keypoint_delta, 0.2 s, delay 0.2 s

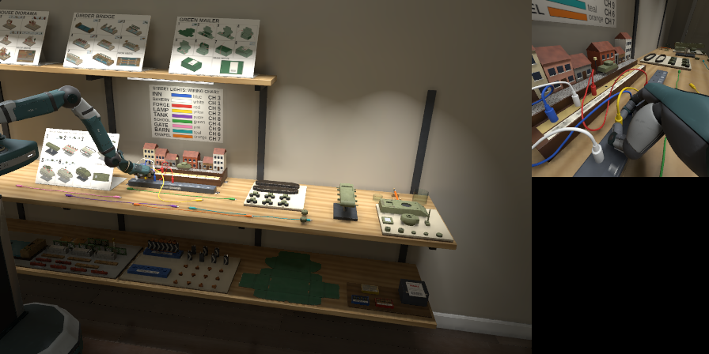R -609 778 2031, 1 76 64, 100 -6 6, 2, tips 18 34 107, 19 57 108, 7 45 63. Base. Camera 822, 1 35 94, 100 -4 0

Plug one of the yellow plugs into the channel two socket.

R500509499504500500495501499t502520488i504484490m500499501 B500500500
